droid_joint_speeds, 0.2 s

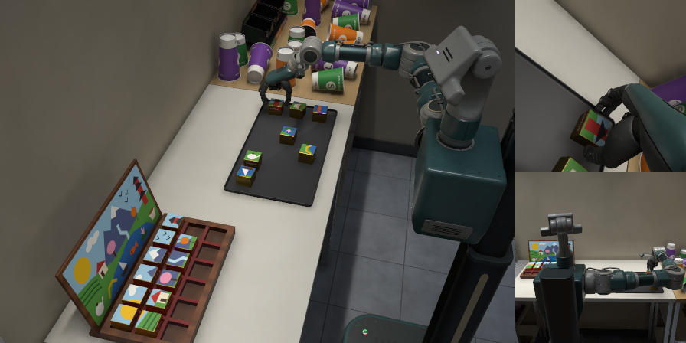R joints 72 81 -73 86 85 -52 3, 557 -480 46, 0 0 -100, 100 3 0, 54, tips 15 12 124, 24 82 125, 6 82 125, -10 40 66, -21 39 59. Torso joints 628. Base. Camera 237 978 1032, 19 -73 -66, -97 -26 0

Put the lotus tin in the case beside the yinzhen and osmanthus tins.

[-0.02, -0.01, -0.01, -0.01, 0.00, 0.03, -0.01, 0.54, 0.000, 0.031, 0.000, 0.000, -0.026, 0.000, 0.000, -0.026, 0.003, 0.000, 0.000, 0.000, 0.000, 0.000, 0.000, 0.000, 0.000, 0.000, 0.00]
